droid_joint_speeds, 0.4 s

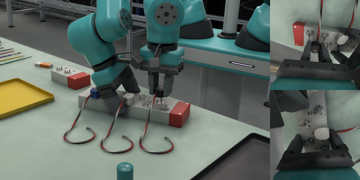R joints -15 60 85 8 49 -88, 627 -11 32, -26 37 -89, 96 20 -20, 79. L joints -18 49 109 -36 34 62, 602 77 73, 0 0 -100, 20 -98 0, 24. Camera 1297 489 403, -76 -53 -38, -58 82 1

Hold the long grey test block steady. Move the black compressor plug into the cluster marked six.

[0.00, 0.00, 0.00, 0.00, 0.00, 0.00, 0.34, -0.01, 0.02, 0.02, -0.03, -0.03, 0.05, 0.87]
